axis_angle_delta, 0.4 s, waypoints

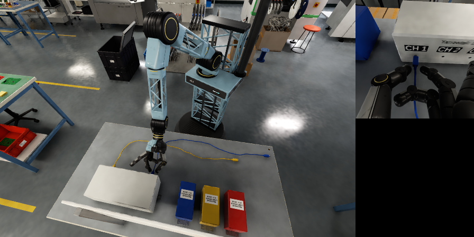R 795 122 854, 67 35 -65, 46 -89 -1, 20, tips 0 -20 177, 30 126 156, 0 24 180, -30 -25 119. Base. Camera 946 438 1712, -48 -40 -78, -62 78 -2

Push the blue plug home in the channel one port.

position: 0.0 0.0 0.0; gripper: 0.0; thumb: 0.0 0.7 -0.1; index: 0.0 0.0 0.0; middle: 0.0 -1.3 -0.2; ring: 0.0 0.0 0.0
base: 0.0 0.0 0.0
